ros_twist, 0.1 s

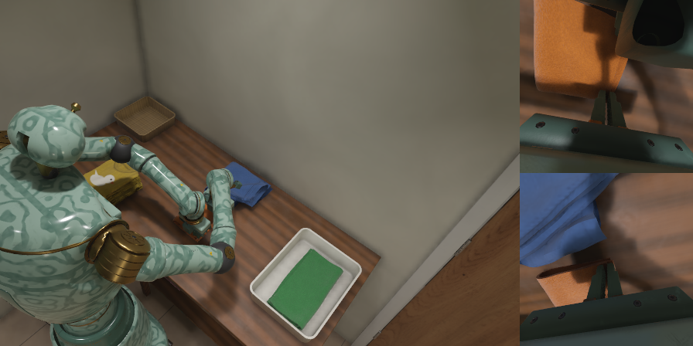R 502 -156 28, -3 -1 -100, 1 -100 1, 6. L 396 -152 29, 10 0 -99, 0 -100 0, 6. Base. Camera -138 -698 1249, 57 34 -75, 61 -78 10

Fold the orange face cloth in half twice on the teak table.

right_twist: {linear: {x: 0.002, y: 0.000, z: -0.011}, angular: {x: 0.04, y: 0.02, z: 0.00}}
right_gripper: {position: 0.008}
left_twist: {linear: {x: 0.001, y: -0.003, z: -0.009}, angular: {x: -0.04, y: -0.02, z: 0.03}}
left_gripper: {position: 0.008}
cmd_vel: {linear: {x: 0.000, y: 0.000}, angular: {z: 0.00}}
